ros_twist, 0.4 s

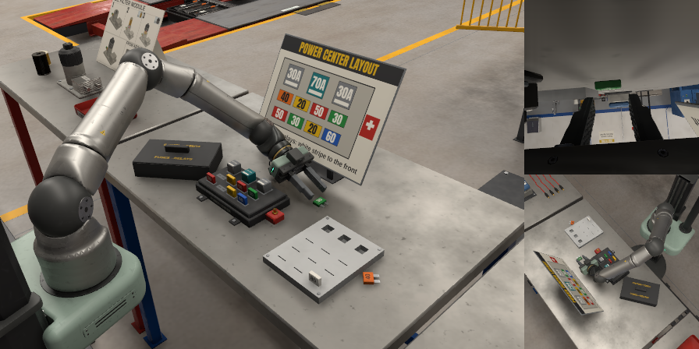R 566 -248 31, -20 -88 -42, 98 -22 0, 37. Base. Camera -341 -796 767, 66 52 -54, 59 -80 -5

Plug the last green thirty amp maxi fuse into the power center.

twist: {linear: {x: -0.005, y: -0.024, z: -0.040}, angular: {x: 0.00, y: 0.00, z: 0.00}}
gripper: {position: 0.037}
cmd_vel: {linear: {x: 0.000, y: 0.000}, angular: {z: 0.000}}
